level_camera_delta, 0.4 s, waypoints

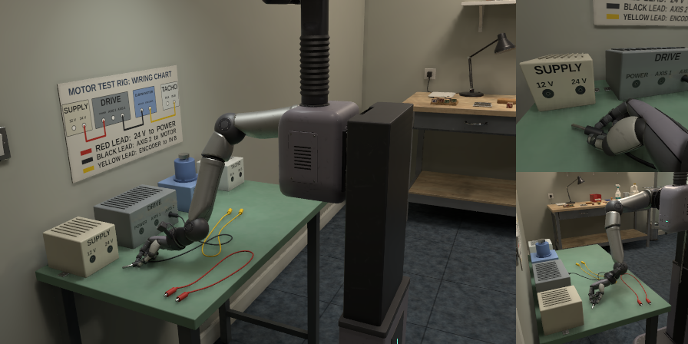R -359 649 1243, -67 64 -37, -49 0 87, 3, tips 13 28 104, 13 51 105, 5 36 57, -9 34 51. Base. Camera 660, -1 30 95, 100 3 0

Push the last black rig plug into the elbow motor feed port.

R502481503500501500497t500505499i501495499m500500499r500500499 B500500500
